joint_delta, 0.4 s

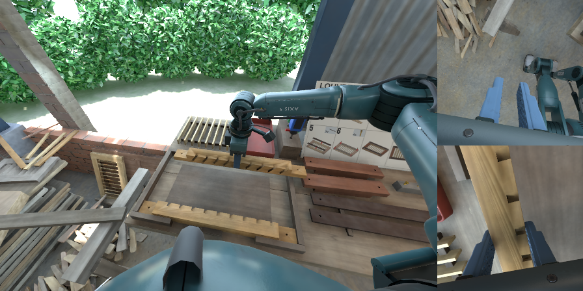R joints 94 33 -105 96 -87 78 -8, 471 -134 77, -1 -1 -100, -94 33 1, 40. L joints 118 100 -98 134 -79 108 -144, 260 386 204, 0 0 -100, 0 -100 0, 20. Torso joints 411. Base. Head -9 43. Camera 112 -12 494, 72 -11 -68, -15 -99 0

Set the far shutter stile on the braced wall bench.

R467405508366501487464490 L500501500500500500500500 B500500500
